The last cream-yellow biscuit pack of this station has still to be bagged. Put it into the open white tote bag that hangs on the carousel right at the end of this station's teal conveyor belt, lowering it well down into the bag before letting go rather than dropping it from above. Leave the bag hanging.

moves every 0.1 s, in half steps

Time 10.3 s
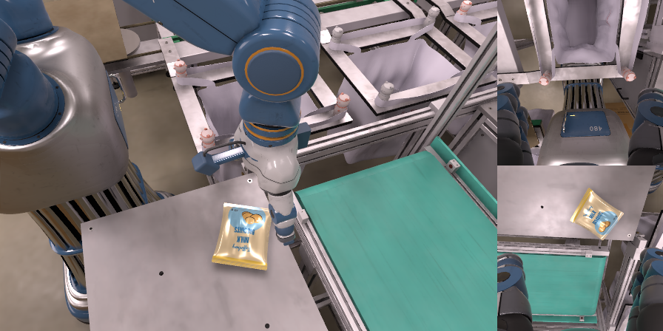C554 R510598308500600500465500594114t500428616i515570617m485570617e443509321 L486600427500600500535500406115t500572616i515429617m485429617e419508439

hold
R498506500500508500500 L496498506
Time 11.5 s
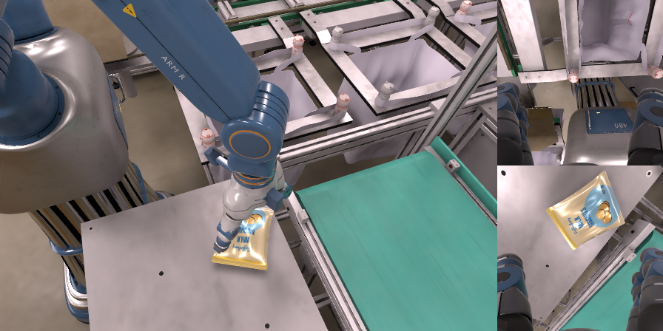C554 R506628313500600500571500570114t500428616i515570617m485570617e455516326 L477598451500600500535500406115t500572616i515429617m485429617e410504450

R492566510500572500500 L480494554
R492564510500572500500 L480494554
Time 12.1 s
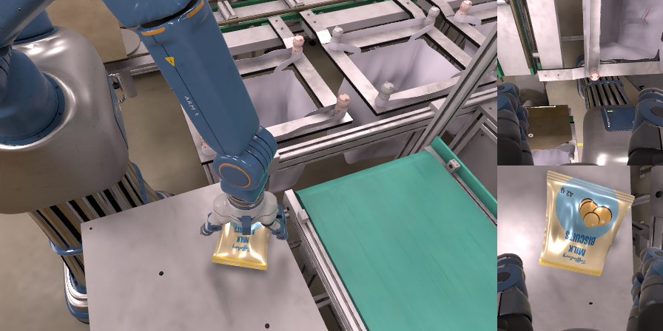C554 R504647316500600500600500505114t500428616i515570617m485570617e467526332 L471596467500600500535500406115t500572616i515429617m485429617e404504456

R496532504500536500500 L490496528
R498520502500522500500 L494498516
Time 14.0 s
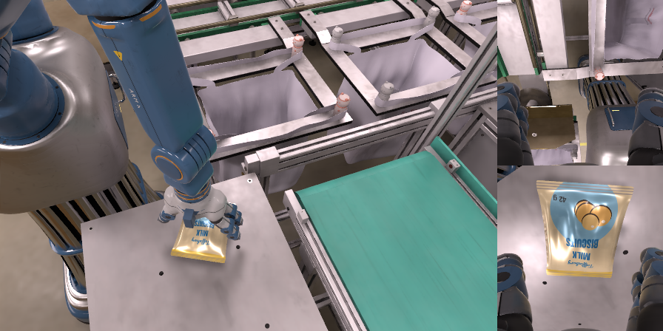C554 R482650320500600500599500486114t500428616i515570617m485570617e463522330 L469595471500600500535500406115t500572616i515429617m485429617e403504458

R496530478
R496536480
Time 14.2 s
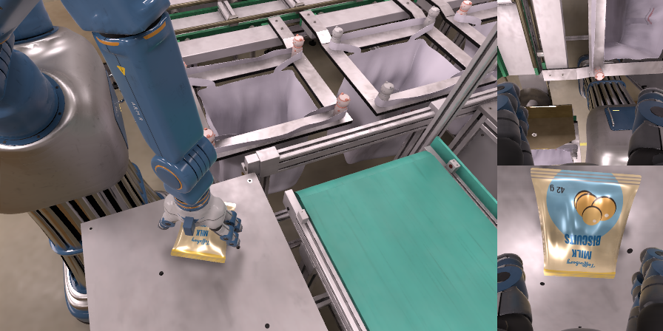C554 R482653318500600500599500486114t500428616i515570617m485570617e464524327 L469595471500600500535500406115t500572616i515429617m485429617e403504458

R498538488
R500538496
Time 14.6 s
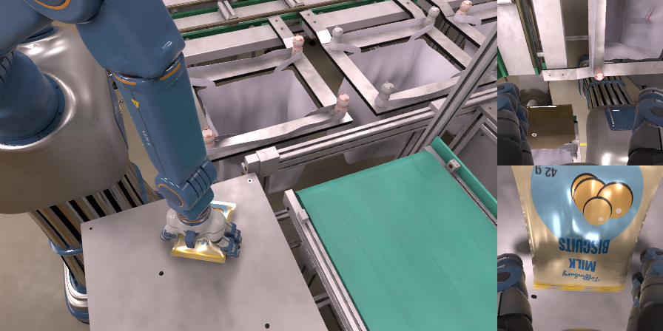C554 R482662316500600500599500486114t500428616i515570617m485570617e468531323 L470595471500600500535500406115t500572616i515429617m485429617e403504458

R498506500
hold
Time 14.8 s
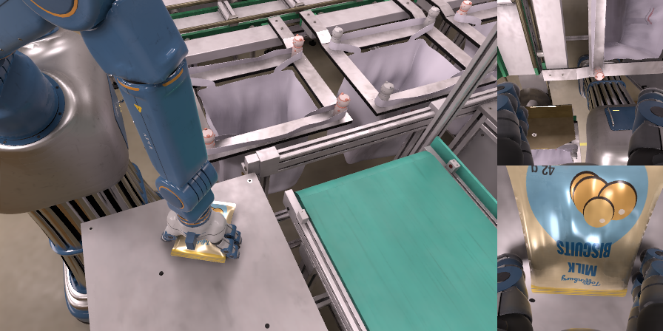C554 R482662316500600500599500486114t500428616i515570617m485570617e469532323 L470595471500600500535500406115t500572616i515429617m485429617e403504458

hold
Rt500501500i500497500m500497500
Rt500508500i500492500m500492500
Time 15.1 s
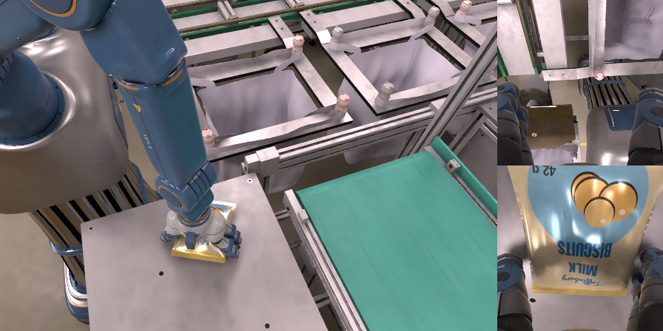C554 R482662316500600500599500486114t500429616i515570618m485570618e469532323 L469595471500600500535500406115t500572616i515429617m485429617e403504458

Rt500512500i500488500m500488500
Rt500511499i500489499m500489499
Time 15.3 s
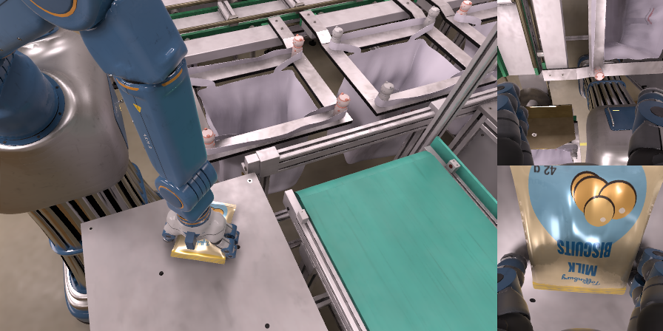C554 R482662316500600500599500486105t500435617i515563618m485563618e469532323 L469595471500600500535500406115t500572616i515429617m485429617e403504458

Rt500510499i500490499m500490499
Rt500511500i500489500m500489500
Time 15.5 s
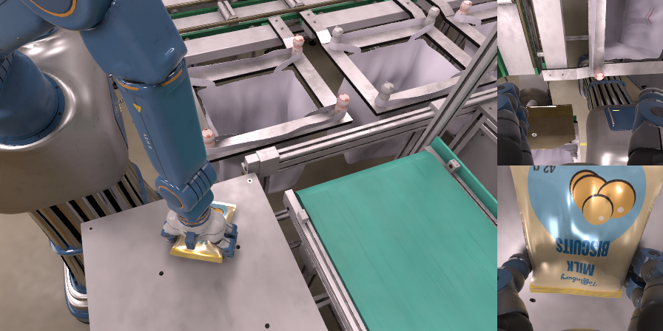C554 R482662316500600500599500486096t500440616i515558618m485558618e469532323 L469595471500600500535500406115t500572616i515429617m485429617e403504458

Rt500512500i500488500m500488500
Rt500512500i500488500m500488500
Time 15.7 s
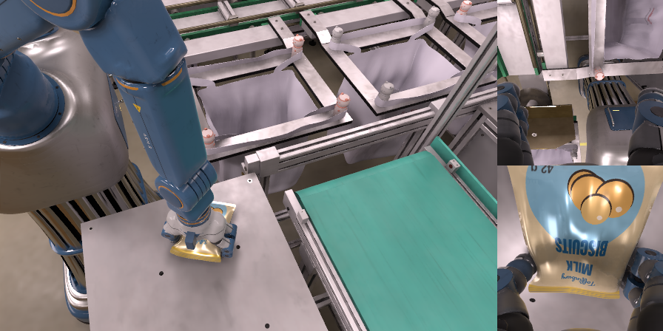C554 R482662316500600500599500486085t500445616i515553617m485553617e469532323 L469595471500600500535500406115t500572616i515429617m485429617e403504458

Rt500512500i500488500m500488500
Rt500512500i500488500m500488500
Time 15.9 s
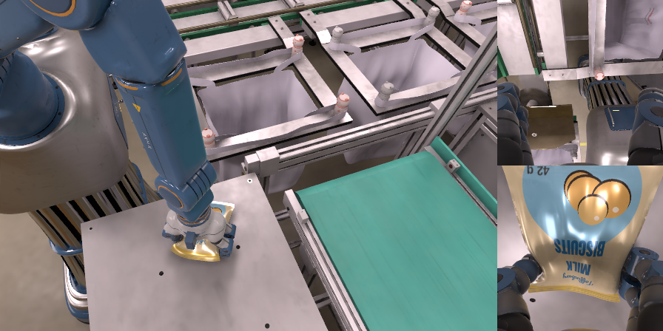C554 R482662316500600500599500486070t500453616i515546617m485546617e469532323 L469595471500600500535500406115t500572616i515429617m485429617e403504458

Rt500512500i500488500m500488500
Rt500512500i500488500m500488500
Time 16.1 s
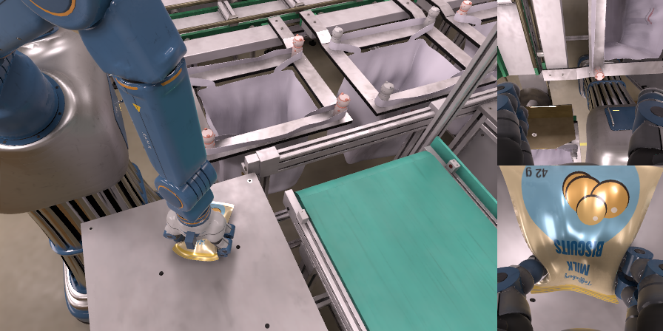C554 R482662316500600500599500486059t500458616i515541618m485540618e469532323 L469595471500600500535500406115t500572616i515429617m485429617e403504458

Rt500502500i500498500m500498500
Rt500506498i500495499m500496499
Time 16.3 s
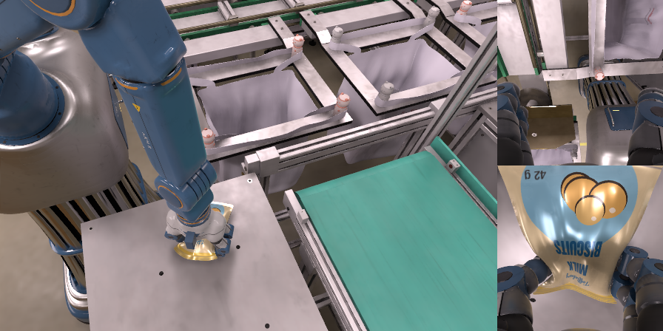C554 R482662316500600500599500486052t500462616i515538618m485536618e469532323 L469595471500600500535500406115t500572616i515429617m485429617e403504458

Rt500509497i500492498m500493498
R500502500
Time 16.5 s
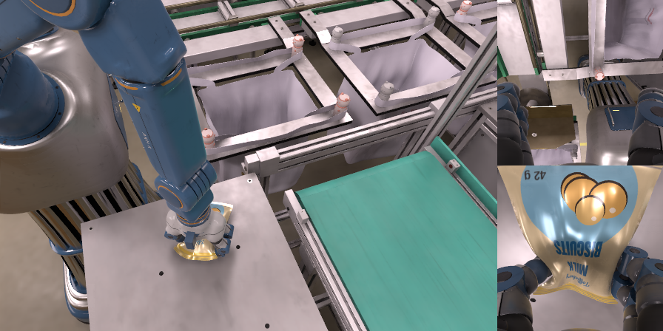C554 R482662316500600500599500486049t500464615i515537617m485534617e469532323 L469595471500600500535500406115t500572616i515429617m485429617e403504458

R500500500
R500494500t500506499i500494499m500495499
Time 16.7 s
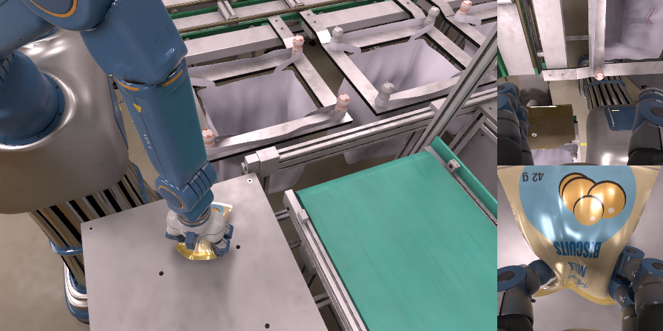C554 R482662316500600500599500486041t500468614i515534616m485531616e469532323 L469595471500600500535500406115t500572616i515429617m485429617e403504458

R500484500t500505499
R500464500t500505499i500495499m500496499
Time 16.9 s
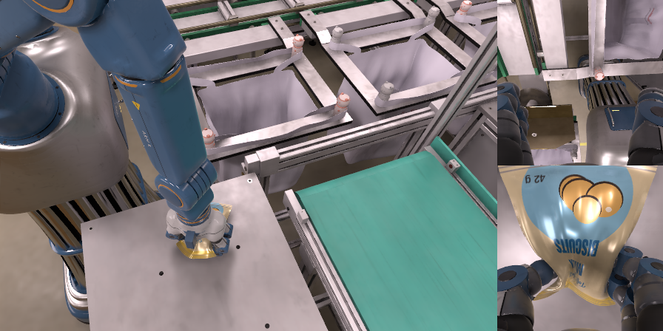C554 R482661316500600500599500486038t500470614i515532616m485529616e468531324 L470595471500600500535500406115t500572616i515429617m485429617e403504458

R498442500i500495499
R500418502t500504499m500497500
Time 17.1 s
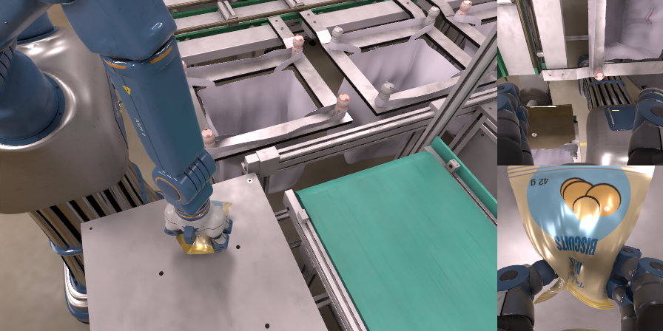C554 R482655316500600500599500486035t500471614i515531616m485528616e465525325 L470595471500600500535500406115t500572616i515429617m485429617e403504458

R500402504t500503500
R502406508t500502500i500497500e442434542
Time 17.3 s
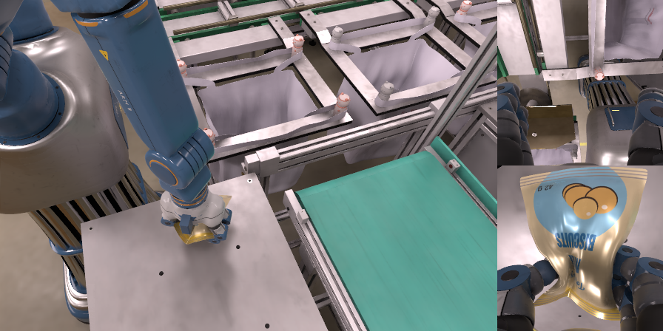C554 R482644317500600500599500486033t500472614i516530616m485527616e458517329 L470595471500600500535500406115t500572616i515429617m485429617e403504458

R502424512t500500501i500498501m500500501
R502458510m500501501
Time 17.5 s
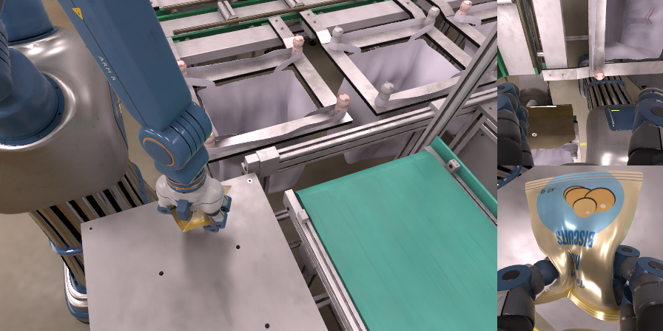C554 R482635318500600500599500486033t500472615i516530617m485526616e452511333 L469595471500600500535500406115t500572616i515429617m485429617e403504458

R502488502t500499501
hold
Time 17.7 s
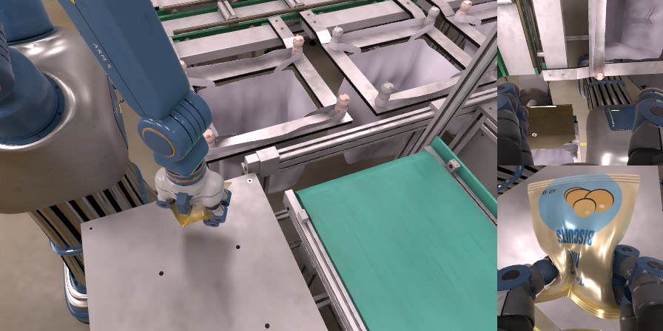C554 R482634319500600500599500486034t500471615i516530617m485527617e451510334 L469595471500600500535500406115t500572616i515429617m485429617e403504458

hold
R504492516500504500500i499499500
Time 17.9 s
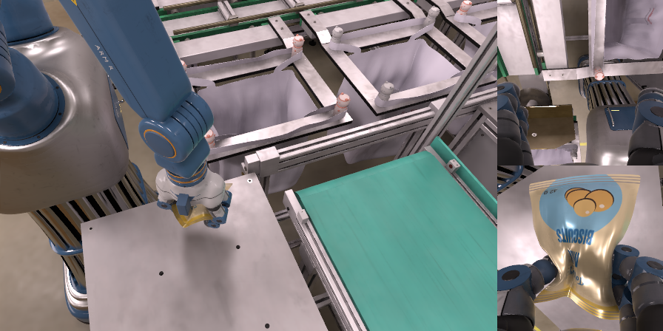C554 R482634318500600500599500486035t500471616i516530618m485527617e451510334 L470595471500600500535500406115t500572616i515429617m485429617e403504458

R510484536500510500500
R516478556500516500500
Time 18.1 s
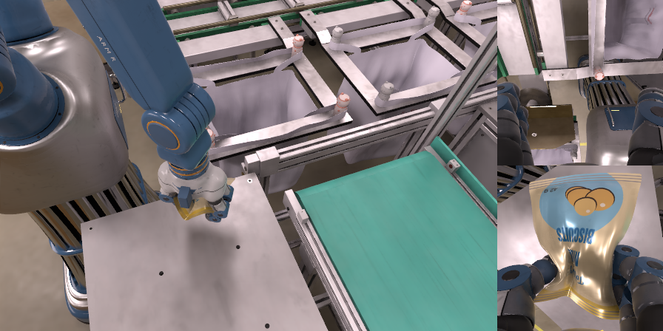C554 R483632322500600500598500482035t500470616i516530618m485527617e451509337 L469595471500600500535500406115t500572616i515429617m485429617e403504458

R518474572500520500500
R522472586500524500500
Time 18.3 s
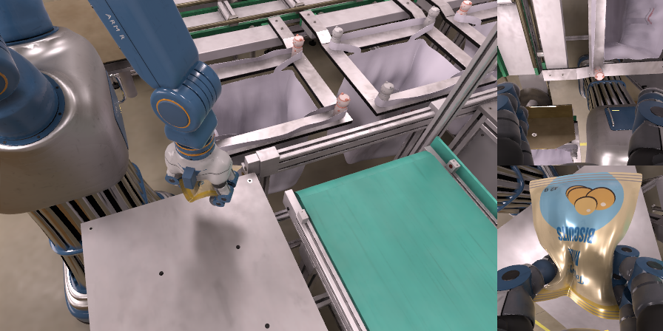C554 R485629330500600500597500475036t500470616i515531618m485527617e449508343 L470595471500600500535500406115t500572616i515429617m485429617e403504458

R524474596500528500500
R524480600500528498500
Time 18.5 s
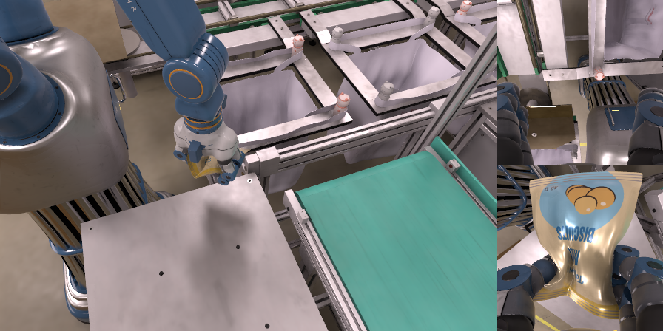C554 R488626340500600500593500464036t500470616i515531618m485527617e448507351 L469595471500600500535500406115t500572616i515429617m485429617e403504458

R524486602500528500500
R522490602500528500500
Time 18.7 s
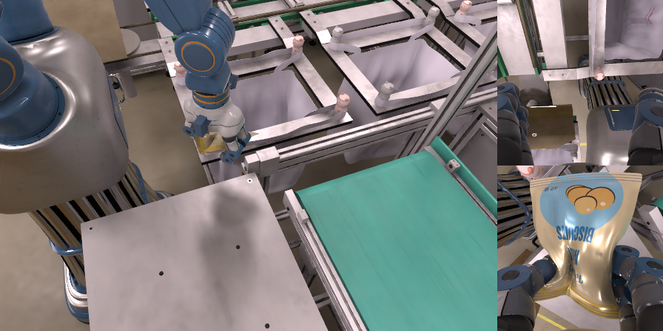C554 R491625352500600500589500454036t500470616i515531618m485527617e447507359 L469595471500600500535500406115t500572616i515429617m485429617e403504458

R522494602500528500500
R520498602502528500500
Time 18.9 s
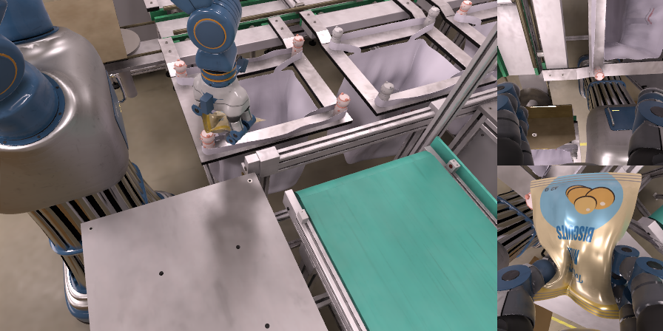C554 R493624363500600499584500445036t500470616i515531618m485527617e447508368 L470595471500600500535500406115t500572616i515429617m485429617e403504458

R520498602502528500500e492522578
R520498602500528498500
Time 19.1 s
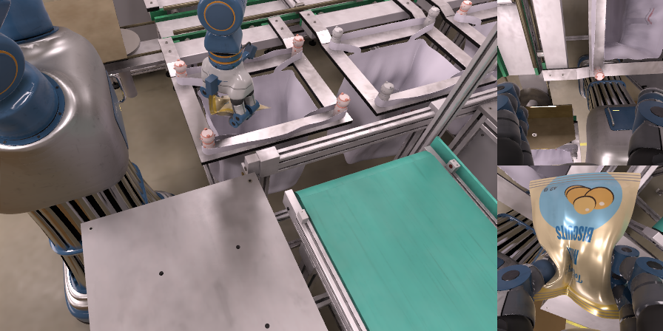C554 R495624372500600500579500438036t500470616i515531618m485527617e446511377 L469595471500600500535500406115t500572616i515429617m485429617e403504458

R520500604500528498500
R520500602502530500500
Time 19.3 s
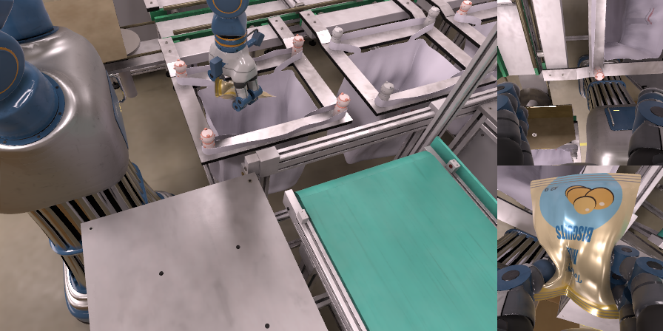C554 R497624383500600499571499430036t500470616i515531618m485527617e444514386 L470595471500600500535500406115t500572616i515429617m485429617e403504458

R520500602502530500500
R520500602502528500500
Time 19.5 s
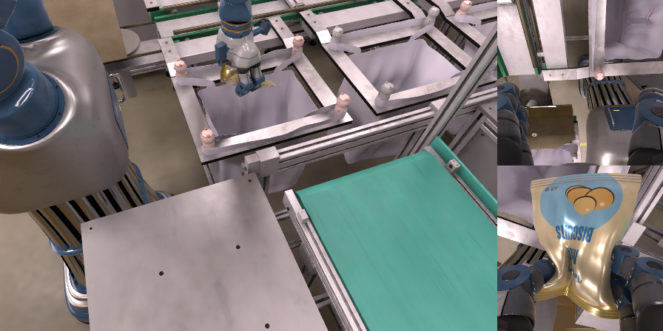C554 R500624397500600500560500420036t500470616i515531618m485527617e443518393 L470595471500600500535500406115t500572616i515429617m485429617e403504458

R520502602500528500500
R520514600500528500500
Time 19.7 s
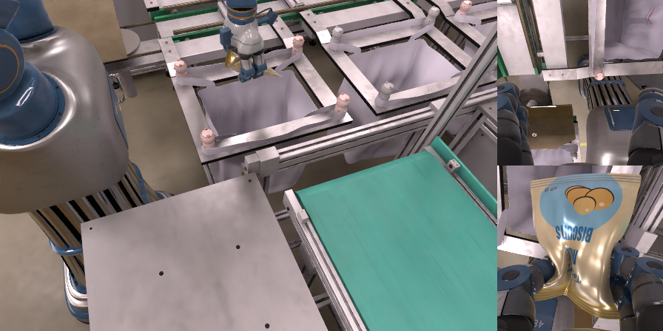C554 R502625409500600499551500414036t500470616i515531618m485527617e442523400 L469595471500600500535500406115t500572616i515429617m485429617e403504458

R518530594502526498500
R516556576502522498500
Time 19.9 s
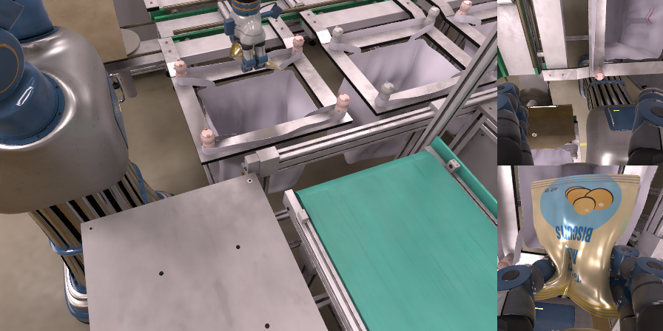C554 R504627417500600499545500410036t500470616i515531618m485527617e442530406 L469595471500600500535500406115t500572616i515429617m485429617e403504458

R512578556500516500500
R506592532500508500500
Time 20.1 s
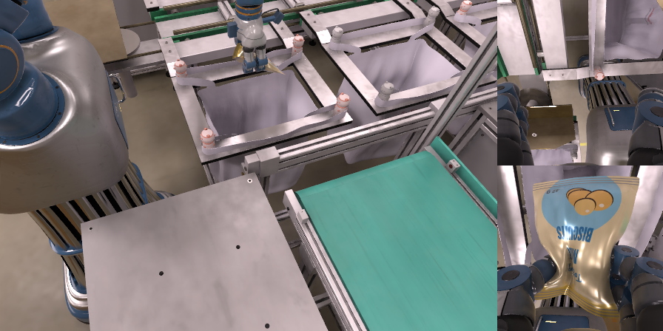C554 R505634425500600499537500407036t500470616i515531618m485527617e444538410 L469595471500600500535500406115t500572616i515429617m485429617e403504458

R504600512502504498500e524568522
R502604502
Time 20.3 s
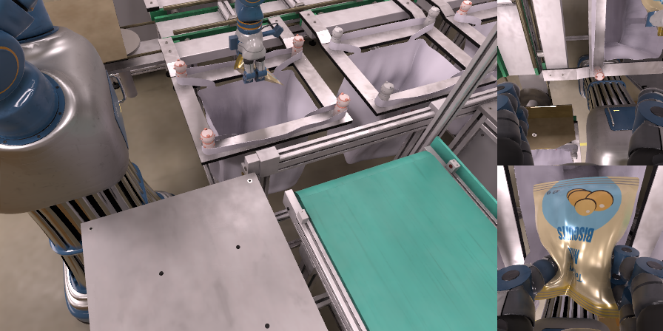C554 R506644428499600499535499406036t500470616i515531618m485527617e447546413 L470595471500600500535500406115t500572616i515429617m485429617e403504458

R500604498
R500604498
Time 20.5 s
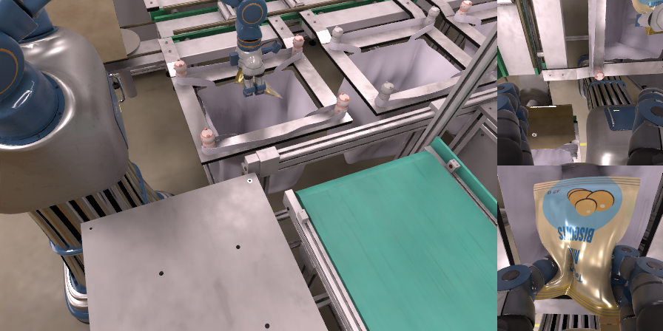C554 R506659429500600500535500406036t500470616i515531618m485527617e450553414 L469595471500600500535500406115t500572616i515429617m485429617e403504458

R500604498
R500604498
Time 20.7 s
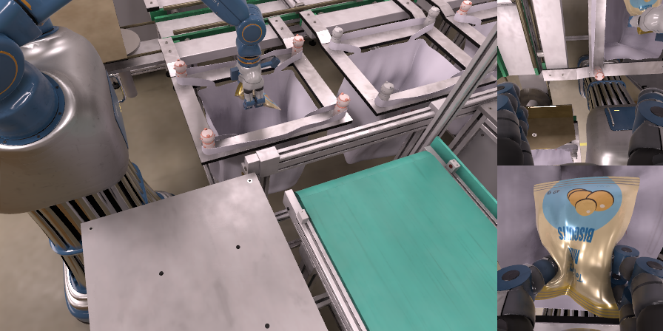C554 R506671429500600500535500406036t500470616i515531618m485527617e453562414 L470595471500600500535500406115t500572616i515429617m485429617e403504458

R500602498
R500596498
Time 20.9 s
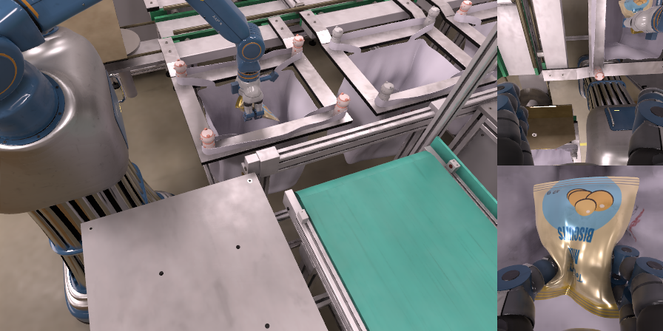C554 R506682428500600500535500406036t500470616i515531618m485527617e455572414 L469595471500600500535500406115t500572616i515429617m485429617e403504458

R498590500
R498582500
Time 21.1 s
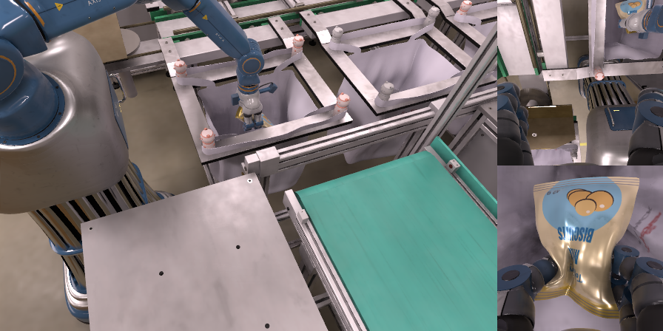C554 R506693428500600500535500406036t500470616i515531618m485527617e457581413 L470595471500600500535500406115t500572616i515429617m485429617e403504458

R500572500
R500558500
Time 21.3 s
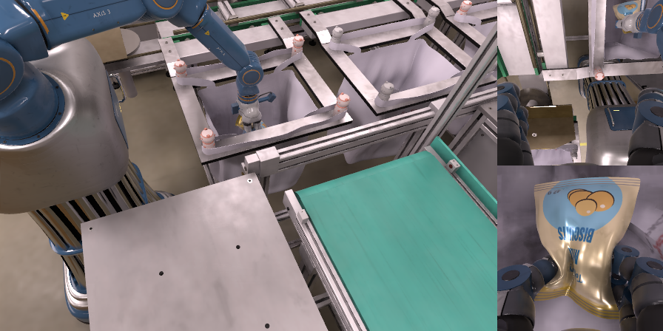C554 R506699428500600500535500406036t500470616i515531618m485527617e458589411 L470595471500600500535500406115t500572616i515429617m485429617e403504458

R500542498
R500522498
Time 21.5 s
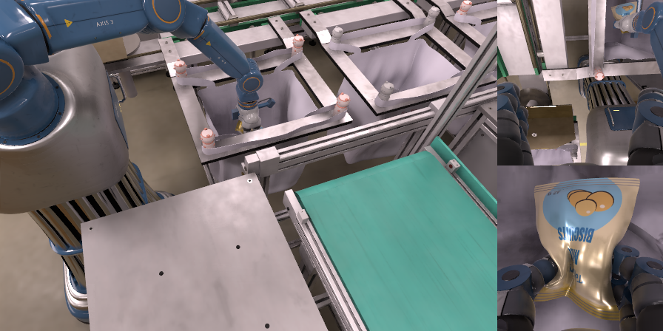C554 R506706428500600500535500406036t500470616i515531618m485527617e458594410 L470595471500600500535500406115t500572616i515429617m485429617e403504458

hold
hold
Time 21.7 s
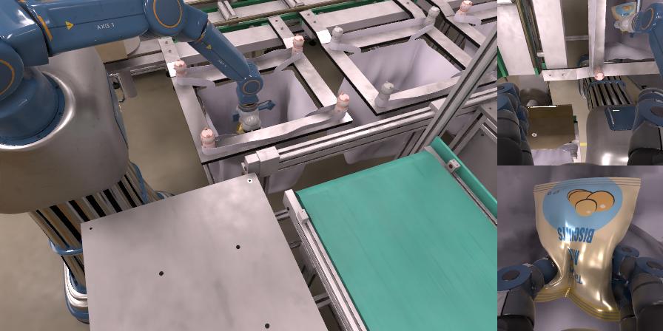C554 R506707428500600500535500406036t500470616i515531618m485527617e458595409 L470595471500600500535500406115t500572616i515429617m485429617e403504458

hold
hold
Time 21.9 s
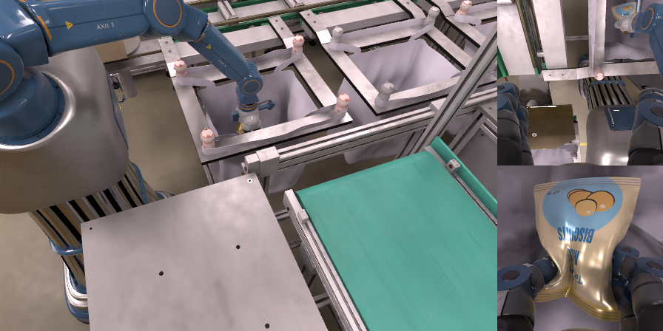C554 R506707428500600500535500406036t500470616i515531618m485527617e458595409 L469595471500600500535500406115t500572616i515429617m485429617e403504458

hold
R498504500 L498504500
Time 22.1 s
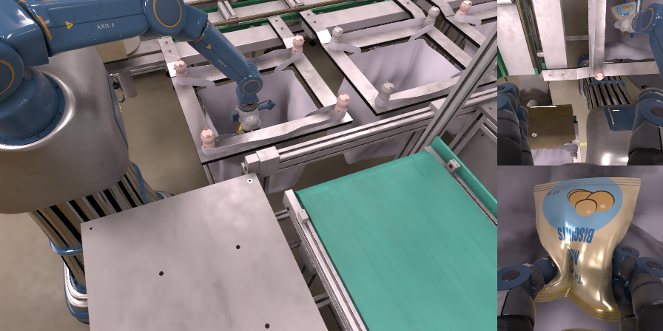C554 R506707428500600500535500406036t500470616i515531618m485527617e458595410 L470595471500600500535500406115t500572616i515429617m485429617e403504458

R498514500e496520504 L498514500e500516502
R500528500e496532504 L500528500e498532502
